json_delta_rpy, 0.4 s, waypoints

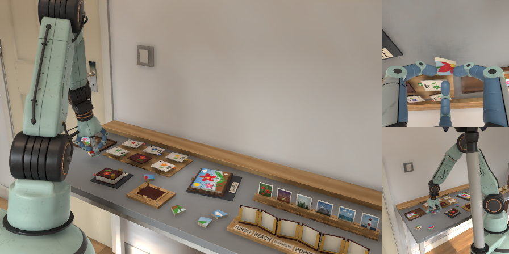R 359 197 838, 25 -4 -97, 63 76 14, 29, tips 0 -25 133, 20 13 133, -16 10 131. Base. Camera -587 -695 1427, 83 43 -36, 47 -88 3

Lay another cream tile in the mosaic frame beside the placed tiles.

{"arm": {"position": {"x": 37.5, "y": 26.9, "z": 8.4}, "rotation": {"roll": 0.1, "pitch": 0.4, "yaw": -26.9}, "grip": 0.10, "thumb": {"thumb_x": 0.0, "thumb_y": 2.7, "thumb_z": -0.8}, "index": {"index_x": -2.9, "index_y": -3.7, "index_z": -1.8}, "middle": {"middle_x": -0.2, "middle_y": -0.8, "middle_z": 0.1}}, "base": {"forward": -0.4, "left": -0.3, "turn_left": 0.0}}
